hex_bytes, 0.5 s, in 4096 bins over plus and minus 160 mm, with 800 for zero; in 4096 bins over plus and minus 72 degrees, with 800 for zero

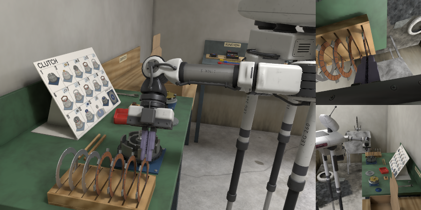R -9 345 561, -7 85 -52, 98 -4 -19, 3. Base. Camera 424, 2 35 94, 100 -6 0

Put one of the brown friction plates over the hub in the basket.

6BD84655788284780AFFF800800800
